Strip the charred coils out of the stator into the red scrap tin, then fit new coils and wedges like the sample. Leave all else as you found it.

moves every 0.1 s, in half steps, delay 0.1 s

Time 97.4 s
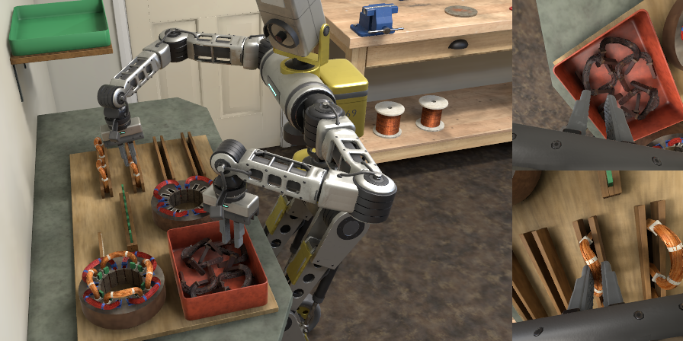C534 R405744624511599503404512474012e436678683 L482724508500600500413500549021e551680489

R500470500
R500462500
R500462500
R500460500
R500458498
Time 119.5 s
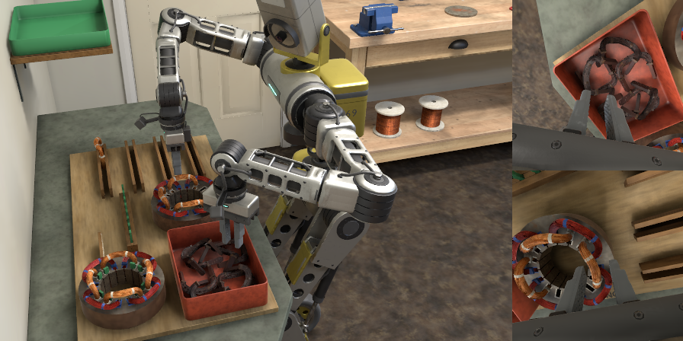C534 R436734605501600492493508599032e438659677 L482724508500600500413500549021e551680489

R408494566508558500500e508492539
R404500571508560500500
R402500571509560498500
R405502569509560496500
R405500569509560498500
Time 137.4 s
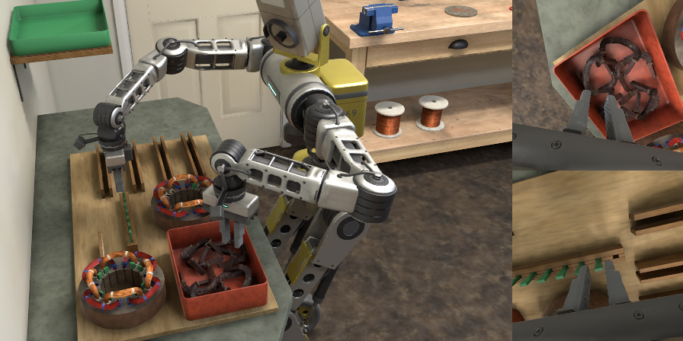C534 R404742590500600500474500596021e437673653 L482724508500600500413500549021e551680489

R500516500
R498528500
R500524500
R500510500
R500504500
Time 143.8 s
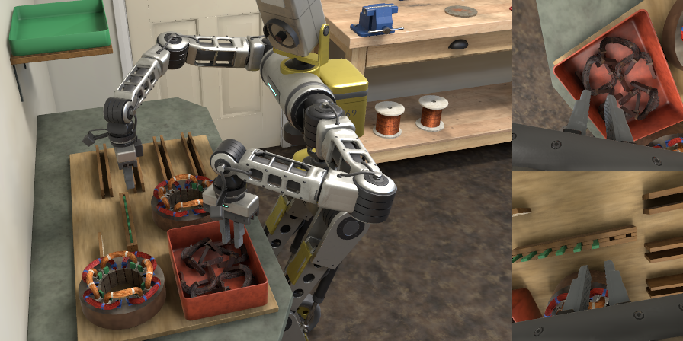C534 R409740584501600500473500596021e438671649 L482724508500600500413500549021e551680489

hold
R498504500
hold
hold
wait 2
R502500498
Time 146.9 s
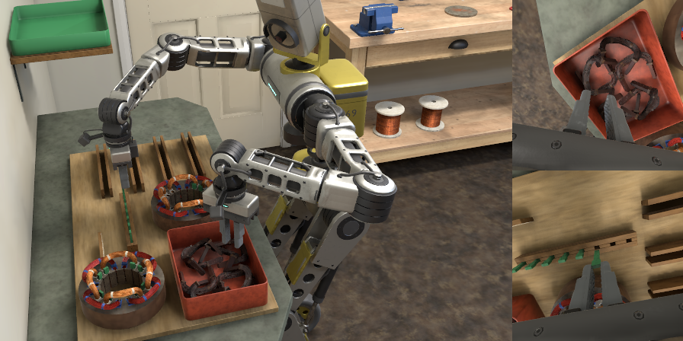C534 R409732584500600500473500596011e439667649 L482724508500600500413500549021e551680489

R529408490500486500500
R559422482502470500500
R588452472502454500500
R605484468500444500500
R610512467500442500500
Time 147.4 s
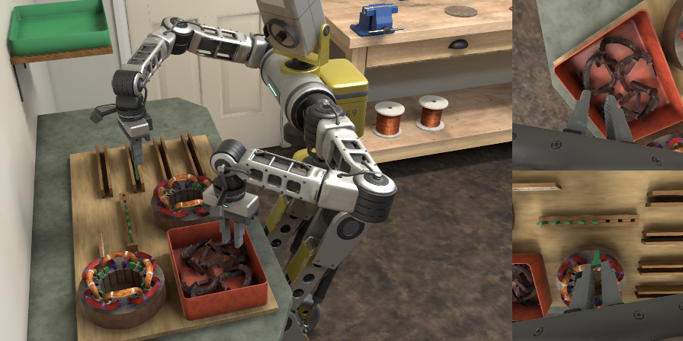C534 R427715578500600500445500583011e442657649 L482724508500600500413500549021e551680488

R599530471500448500500
R566552480500466498500
R528566492498484498500
R507564497
R502550500500500500500
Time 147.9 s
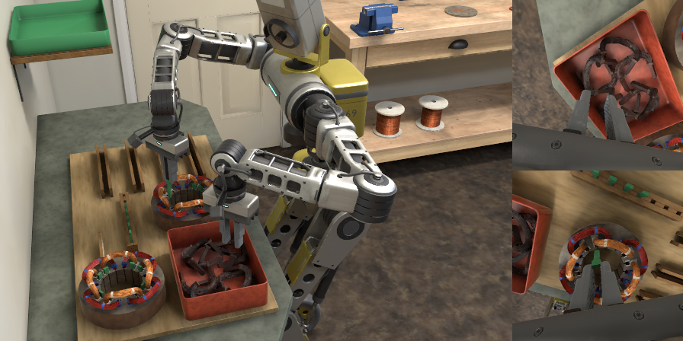C534 R441729574500600500424500565011e441662645 L482724508500600500413500550021e551680489

R500528500
hold
hold
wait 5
R500508500
R500516500498500500500
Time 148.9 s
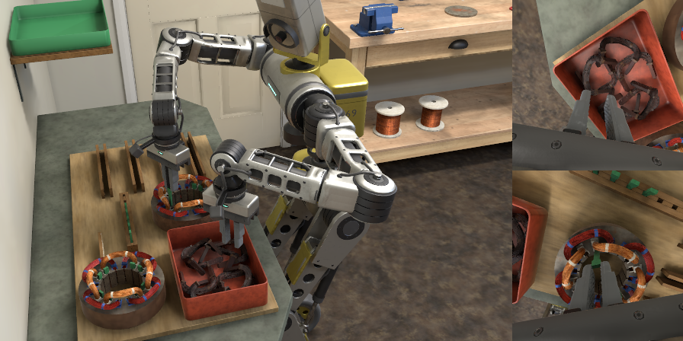C534 R441732574500600500425500566011e441664645 L482724508500600500413500549021e551680489

R500524500
R500528502
R500534500
R500540500
R500536500
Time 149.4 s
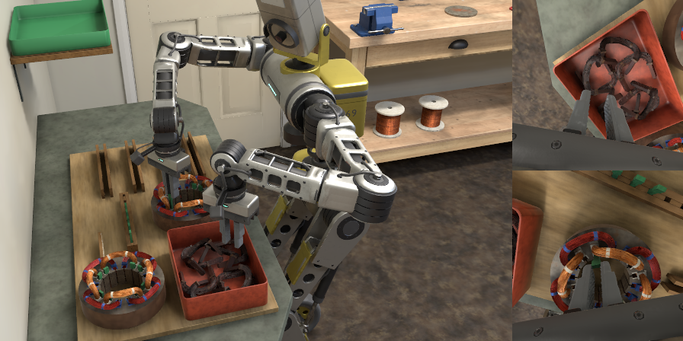C534 R441740574500600499424501566011e440668644 L482724508500600500413500549021e551680489

R500528500
R500516500
hold
hold
R500500500500500500510
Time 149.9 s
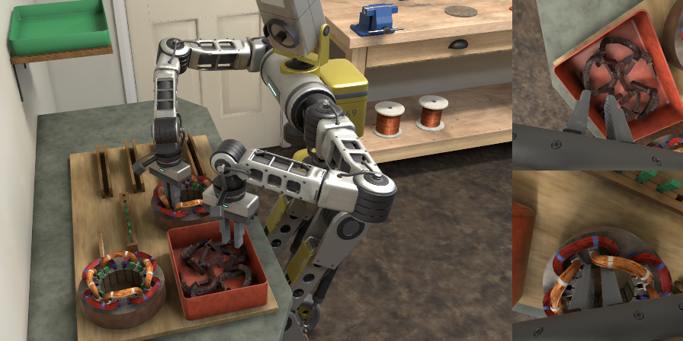C534 R441745574500600499424500566011e440670644 L482724508500600500413500549021e551680489

R500500500500500500505
R500496500
R500476500
R498448502500502500500
R485420501500508500500
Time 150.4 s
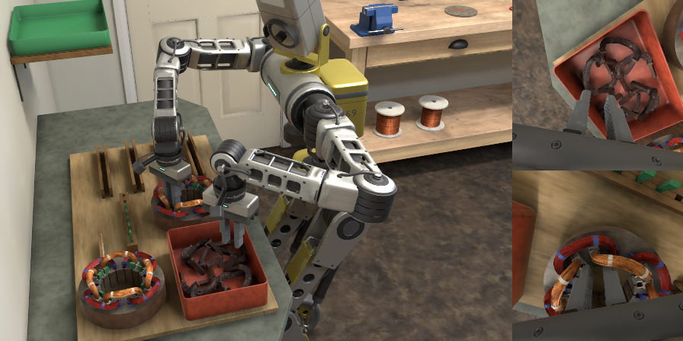C534 R441741574500600499425500566016e440667645 L482724508500600500413500549021e551680489

R469410501500518500505
R431434505500538500500
R398470508500558498500
R383502511502566498500
R392524509502560500500
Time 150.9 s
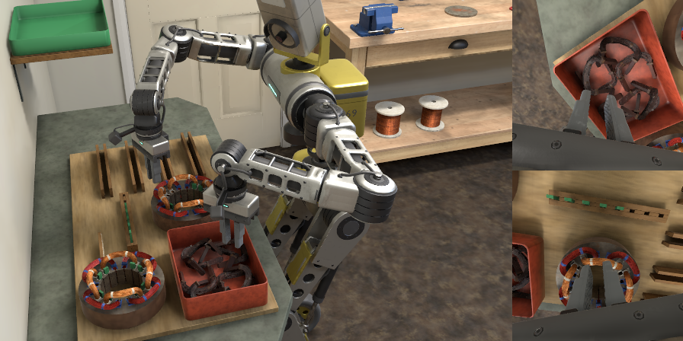C534 R421726576501600500456501590021e441664645 L482724508500600500413500549021e551680489

R429552507502540502500
R467570503500518502500
R492568500
R498554500
R500530498
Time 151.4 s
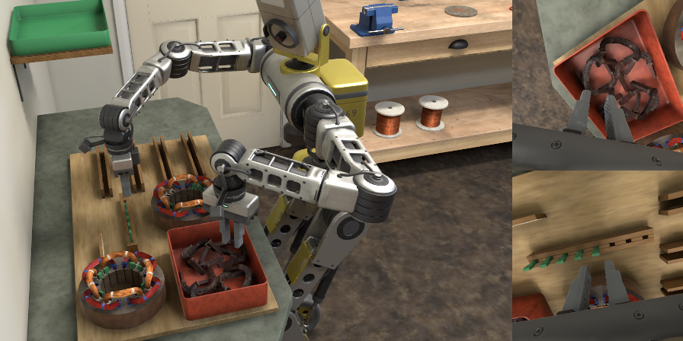C534 R411740577500600500474500596021e440673641 L482724508500600500413500549021e551680489

R500510500500500500500
R500500500
hold
hold
hold
R498514500
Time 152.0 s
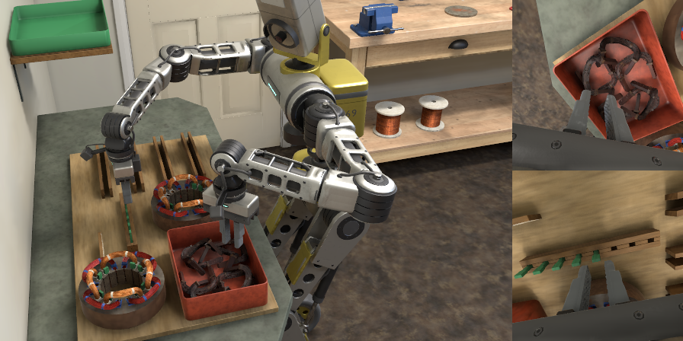C534 R411742577500600500474500596021e440674641 L482724508500600500413500549021e551680489

R498528500
R500526500
R500512500
hold
hold
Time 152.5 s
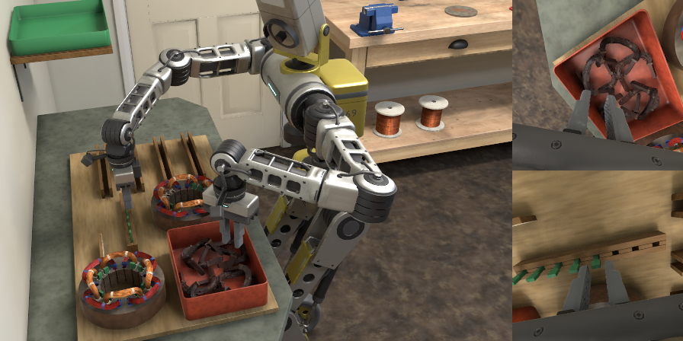C534 R411747577500600500473500596021e440677641 L482724508500600500413500549021e551680489

R500500500500500500479
hold
hold
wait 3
R500488500
R500476500
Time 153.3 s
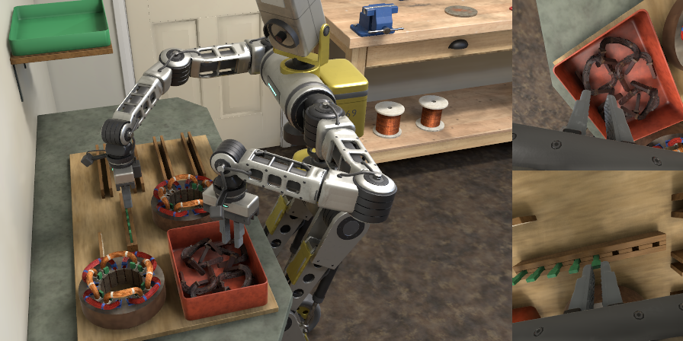C534 R411746577500600500473500596011e440676641 L482724508500600500413500549021e551680489

R500470500
R500470500
R500464500e502476500
R500456500e504470501
R504438499500498500500
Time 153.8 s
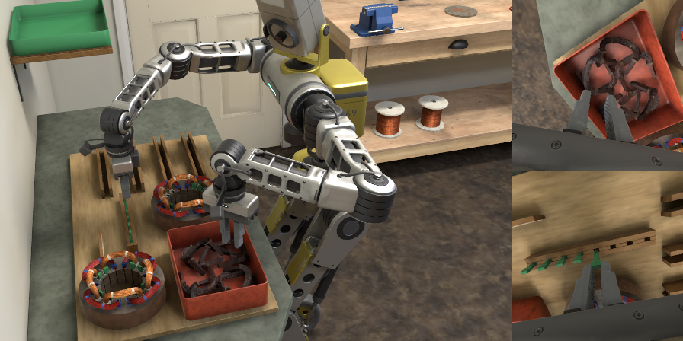C534 R411735577500600500473500596011e441670641 L482724508500600500413500549021e551680489

R511424498500492500500
R536430496500470500500
R563448492500448498500
R581472487500434498500
R585492488500430500500
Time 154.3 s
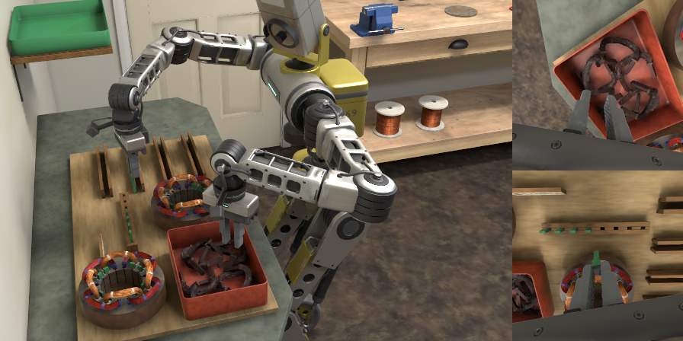C534 R425721574500600500437500578011e442661644 L482724508500600500413500549021e551680489

R585502488500430500500
R583504488500432500500
R576522488500438500500
R561542491500450500500
R534550495500470498500
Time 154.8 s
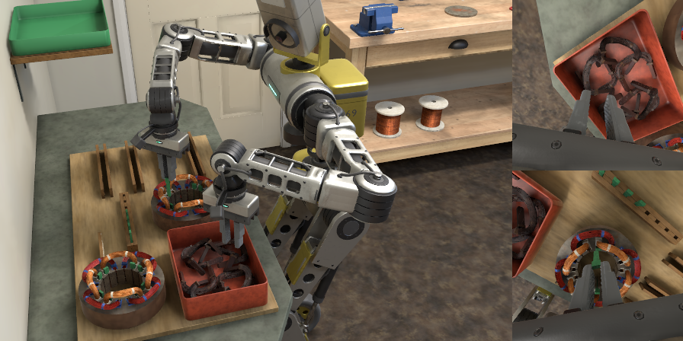C534 R443726572499600500407499536011e442661644 L482724508500600500413500549021e551680489

R513544499
R502526500
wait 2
R500500500
R500502500
R500508500
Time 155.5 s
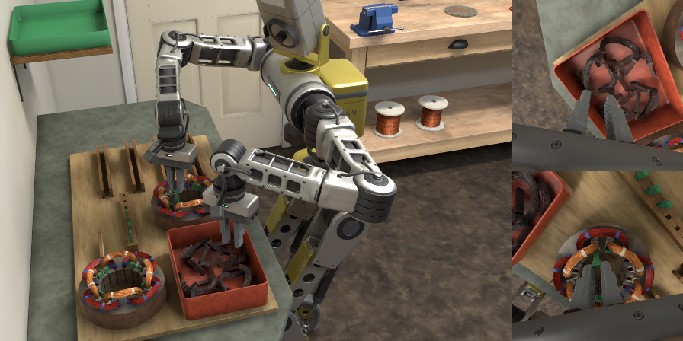C534 R445732572500600500405500532011e442665643 L482724508500600500413500549021e551680489

R498514500
R498520500500500502500
R500524500
R502530500
R500536500
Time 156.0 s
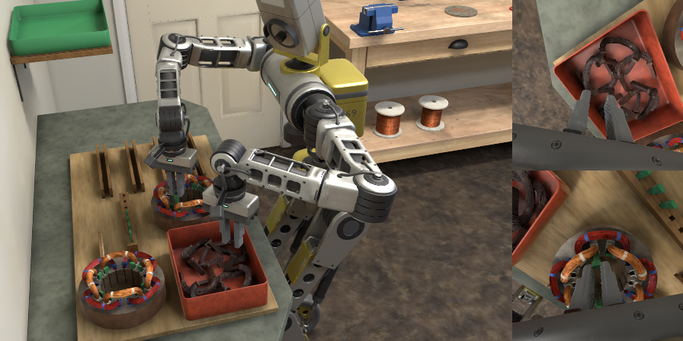C534 R445737572499600500405500532011e441667642 L482724508500600500413500549021e551680489

R500534500
R500526500
R500514500
hold
hold
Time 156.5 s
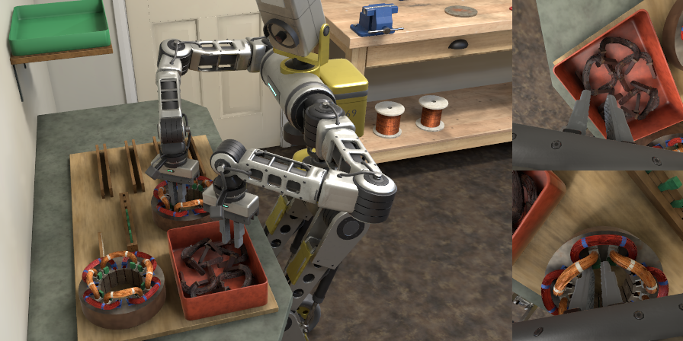C534 R445743572499600500405500532011e441670642 L482724508500600500413500549021e551680489

hold
R500498500500500500510 L486502509500486500500
R500496500500500500505 L467506517500468500500
R498476500 L449510528500450500500
R498450500 L439512536500438500500
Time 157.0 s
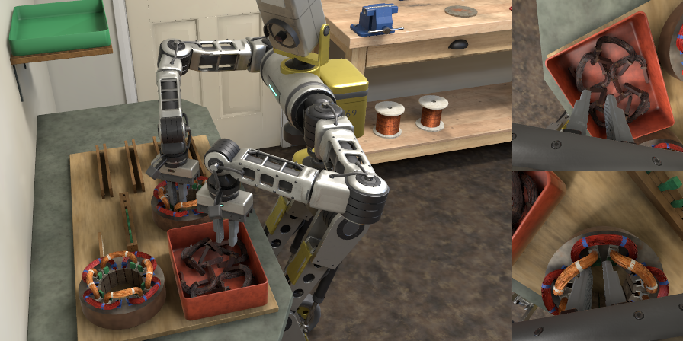C534 R445740572499600500405499532016e441669642 L474725512500600500403500524021e543680487

R499420504 L431514542500430500500
R497404514500500500540e500474508 L427514543500426500500e411498503
R487418548500500498540e495452552 L425514543500424500500
R477448587500500498540e489448588 L425512541500424500500
R469474610500500500514 L426512545500424502500
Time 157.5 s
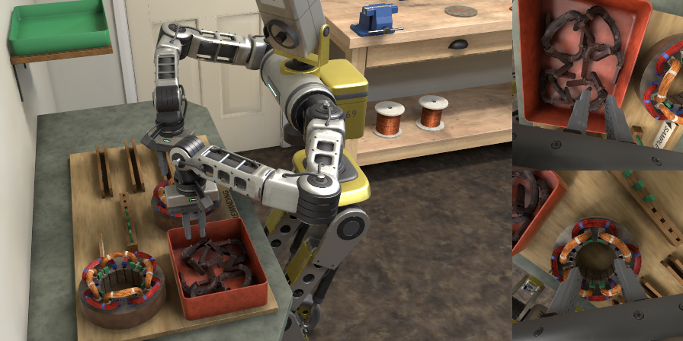C534 R442721584500600500405500532058e440658653 L455729524500600501410501457021e520679489

R468494616 L427514543498424500500
R466500617 L425514543500424500500
R468500618 L425514543500424502500
R468500618 L427514543500424502500
R468502618 L427514543500424500500
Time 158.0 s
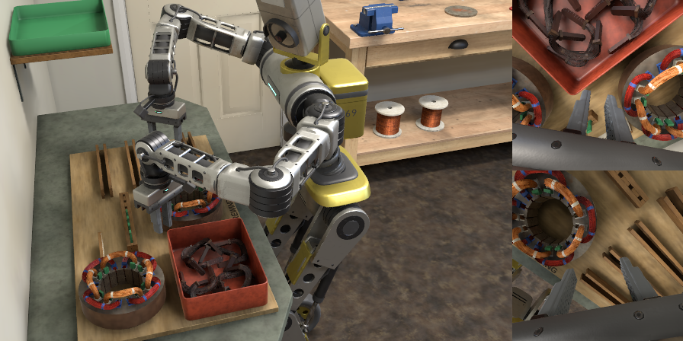C534 R434720613499600499405500532060e440658685 L437732534500600500452500412021e498681497

R468502618 L425514543500424500500
R468500616e539512601 L427514541500424502500
R471500612e543514592 L432518540500428502500
R474502601e542516577 L439524536500436500500
R480512573 L458534523500458500500
